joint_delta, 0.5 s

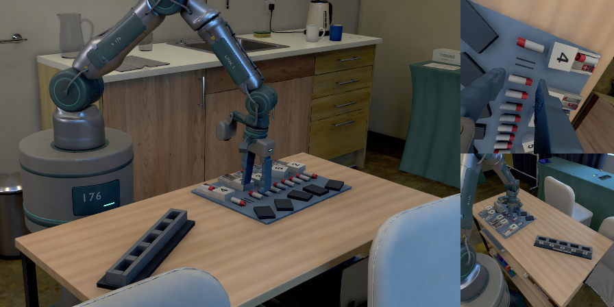R joints -43 41 101 6 46 -65, 403 370 54, -15 -4 -99, -96 -23 16, 56. Torso joints 124. Base. Camera 1773 -577 697, -80 51 -32, 53 84 2

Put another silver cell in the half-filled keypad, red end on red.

R500508495502494498500 B500500500
